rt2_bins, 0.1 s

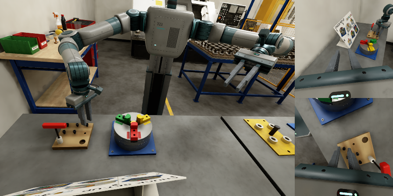R 666 -336 60, 0 0 -100, 95 -31 0, 28. L 658 246 353, 61 -57 -54, -68 -73 -1, 32. Base. Camera 1147 -49 567, -83 -2 -56, -10 99 12

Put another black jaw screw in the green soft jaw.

0 128 128 125 128 128 128 200 128 128 128 128 128 128 190 128 128 128
